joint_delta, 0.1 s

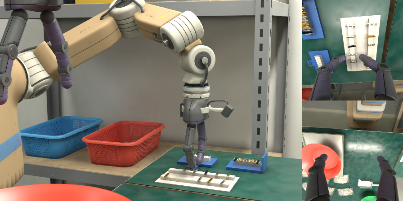R joints 168 -8 -143 70 -82 84 46, 379 -153 275, 0 0 -100, 0 100 0, 126, tips 0 -74 146, 0 74 147. L joints 137 35 -132 91 -72 30 -134, 453 351 38, 0 0 -100, -6 -100 0, 33, tips 0 25 146, 0 -24 147. Torso joints 271. Base. Camera 742 -669 355, -36 92 -16, 93 36 -1

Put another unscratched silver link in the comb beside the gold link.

L501500499500500501496501t500500500i500500500 B500500500
